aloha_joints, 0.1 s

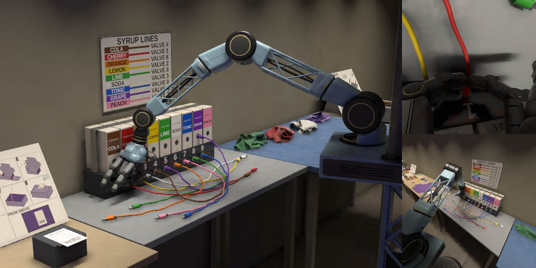R joints 3 61 19 74 -14 35 -58, 927 147 46, 20 16 -97, 27 94 21, 0, tips 0 -15 159, 30 112 167, 0 9 161, -30 111 167. Torso joints 583. Base. Camera -77 2043 781, 34 -91 -24, -94 -35 0
[0.059, 1.057, 0.326, 1.284, -0.246, 0.619, -1.017, 0.00, 0.000, -0.015, 0.159, 0.030, 0.112, 0.167, 0.000, 0.009, 0.161, -0.030, 0.111, 0.167, 0.583, 0.000, 0.000, 0.000]

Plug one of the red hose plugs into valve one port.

[0.062, 1.053, 0.329, 1.288, -0.247, 0.615, -1.022, 0.00, 0.000, -0.015, 0.156, 0.030, 0.120, 0.161, 0.000, 0.009, 0.157, -0.030, 0.119, 0.161, 0.583, 0.000, 0.000, 0.000]
